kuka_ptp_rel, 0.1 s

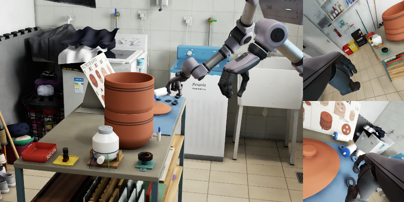R joints -25 37 71 -8 -43 103, 224 -651 74, 5 0 -100, 18 -98 1, 28, tips 15 17 108, 24 76 110, 5 43 74, -11 40 66, -27 38 60. L joints 18 27 112 37 -90 -7, 531 350 386, 0 0 -100, -94 35 0, 24, tips 15 -27 125, 22 -67 126, 5 -67 125, -13 -66 121, -32 -68 109. Torso joints 743. Base. Camera 1310 1438 754, -39 -87 -29, -91 41 2

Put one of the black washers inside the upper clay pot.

R: PTP_REL {A1 0.16, A2 0.04, A3 -1.78, A4 -0.11, A5 1.65, A6 0.15}
R: GRIP(27.9)
